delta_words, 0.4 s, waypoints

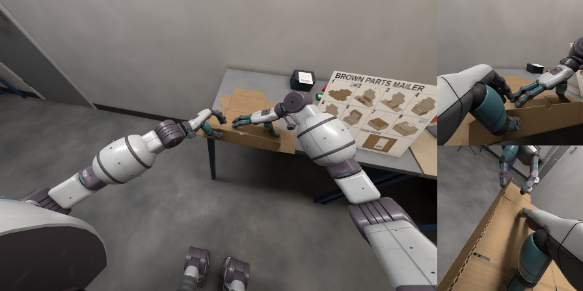R 195 606 472, 2 100 2, -94 1 34, 119, tips 19 -45 129, 37 175 121, 0 184 129. L 13 535 449, 71 69 9, -20 32 -93, 45, tips 23 -25 153, 30 -89 154, 6 -90 154. Base. Camera 1380, 0 84 54, 100 0 0

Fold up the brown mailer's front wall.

R right 2 down 17 near 3 tipnear 2 tipright 2t503500501i500500500m501492507 L down 2 away 6 tipnear 1 tipright 1 close 18t497491499i500500500m500500500 B500500500
